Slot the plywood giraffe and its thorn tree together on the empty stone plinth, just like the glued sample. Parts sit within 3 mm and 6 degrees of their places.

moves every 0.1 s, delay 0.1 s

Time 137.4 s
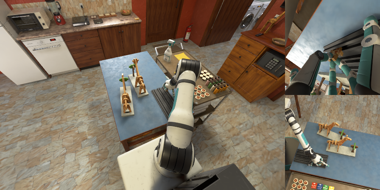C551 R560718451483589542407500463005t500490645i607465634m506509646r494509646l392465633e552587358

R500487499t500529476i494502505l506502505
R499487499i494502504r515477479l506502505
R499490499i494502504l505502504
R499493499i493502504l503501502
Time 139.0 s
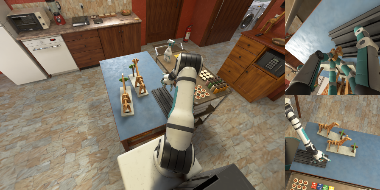C551 R551702453477588541413500451005t500490645i589471645m506509645r494509645l403469642e549578354

R463464499502485501500
R463464497502484501500
R463464495501484501500
R464465493501484501500
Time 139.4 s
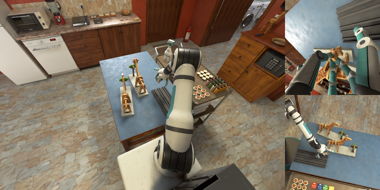C551 R535687452467587536427501432005t500490645i589471645m506509645r494509645l403469642e543570351

R464465491502484501500
R464465490502484501500m487475479r513476479
R464466490501484501500
R462468490500484501500
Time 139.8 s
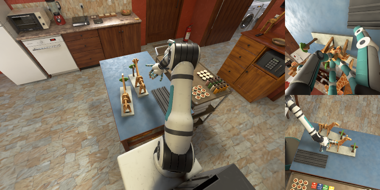C551 R519672449459586530444502417005t500490645i589471645m506509645r494509645l403469642e537562346

R461469490500485501500
R460471488499485501500
R460471487499485501500
R461471486499486500500
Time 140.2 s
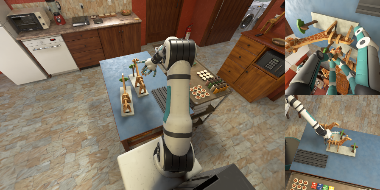C551 R502660444453586519464501407005t500490645i589471645m506509645r494509645l403469642e532558342

R461470485499486500500
R461472483498485499500
R461474483498485499500
R460479483499484499500m488475480r513475479
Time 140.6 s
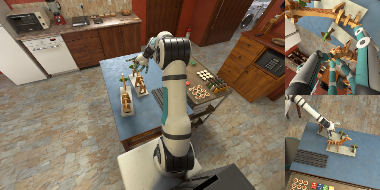C551 R485648438451587507485500401005t500490645i589471645m506509645r494509645l403469642e526554339

R458484483500484498500
R458492484500485497500
R461497486500486498500
R471501489500489499500
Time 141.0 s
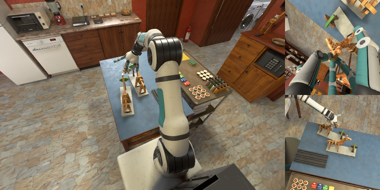C551 R466643430454589495510499400005t500490645i589471645m506509645r494509645l403469642e517555339

R481503492500493499500
R492504495500496499500
R498504498
hold
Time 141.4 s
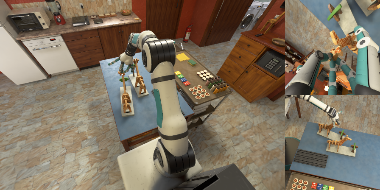C551 R460645428456589492517499401005t500490645i589471645m506509645r494509645l403469642e514557339

hold
hold
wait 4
R503499499
Rm489475480r512475479
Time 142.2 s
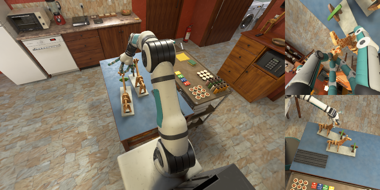C551 R461645428456589492517499401005t500490645i589471645m506509645r494509645l403469642e514557339

hold
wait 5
R502499500
R502500500500501500500
R502503500
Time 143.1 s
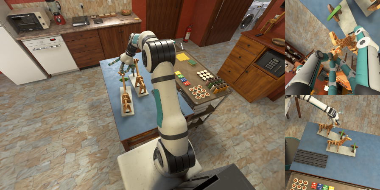C551 R461645428456589492517499401005t500490645i589471645m506509645r494509645l403468642e514557340

R501504499
R501505499
R501505499
R501505499
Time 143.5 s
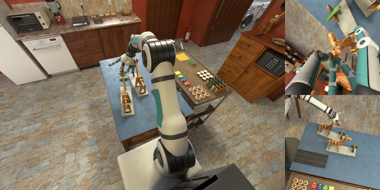C551 R461647428456589492516499401005t500490645i589471645m506509645r494509645l403468642e514557340

R501504499
R501504499m490474480r511475479
R501505499
R501505499
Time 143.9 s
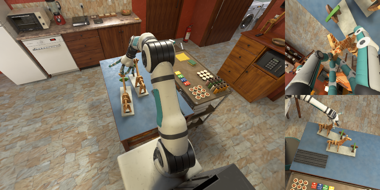C551 R461650428456589492516499401005t500490645i589471645m506508645r494508645l403468642e514558341

R501504499
R501504499
R501504499
R501504499
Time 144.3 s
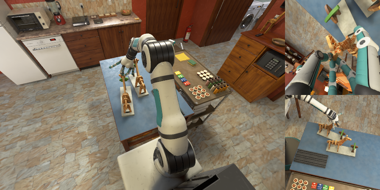C551 R461652428456589492516499401005t500490645i589471645m506508645r494508645l403468642e514558341

R501504499
R501505499
R501504499
hold
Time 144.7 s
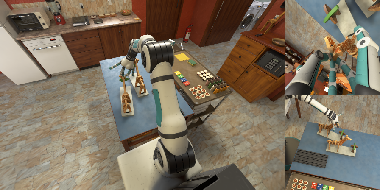C551 R461654428456589492516499401005t500490645i589471645m506508645r494508645l403468642e513559342

hold
hold
Rm491475481r510475480
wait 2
Rt500516489m494487491r506487491l499500499
Rt500501500m500499500r501500500l499500500
